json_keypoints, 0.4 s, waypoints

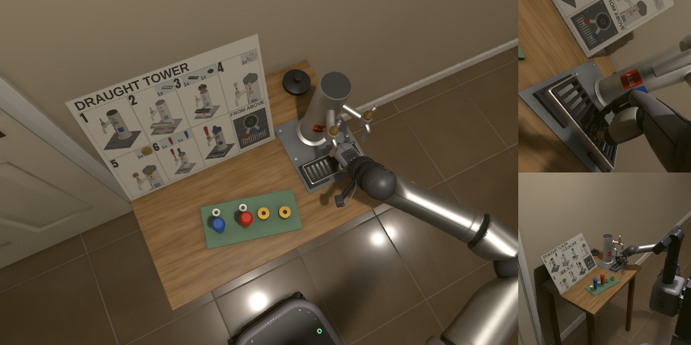R 521 -355 838, 9 -16 -98, 99 -10 11, 10, tips 13 24 104, 13 55 105, 5 38 52, -8 36 47. Base. Camera 404 31 1668, 23 -22 -95, -54 -84 7
{"arm": {"points": [510.1, -336.2, 955.9, 506.0, -353.6, 836.3, 535.6, -356.6, 839.5], "thumb": [13.0, 23.9, 103.5], "index": [12.8, 55.3, 105.0], "middle": [5.4, 37.6, 52.4], "ring": [-8.4, 35.8, 46.6]}, "base": [0.0, 0.0, 0.000]}

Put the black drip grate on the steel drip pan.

{"arm": {"points": [510.2, -336.9, 957.6, 503.9, -354.1, 837.7, 537.9, -357.5, 841.4], "thumb": [13.0, 21.3, 103.5], "index": [12.6, 58.5, 105.3], "middle": [5.4, 37.7, 52.3], "ring": [-8.4, 35.8, 46.5]}, "base": [-0.1, -0.1, 0.000]}
